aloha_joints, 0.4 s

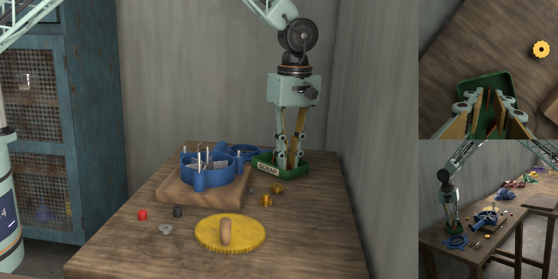R joints -18 47 86 0 47 77, 867 276 39, 0 0 -100, -86 -51 0, 22. Torso joints 30. Base. Camera 877 -734 407, -22 93 -30, 97 23 1
[-0.319, 0.825, 1.498, 0.000, 0.822, 1.351, 0.12, 0.030, 0.000, 0.000, 0.000]

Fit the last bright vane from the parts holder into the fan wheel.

[-0.325, 0.790, 1.501, 0.000, 0.854, 1.379, 0.12, 0.030, 0.000, 0.000, 0.000]
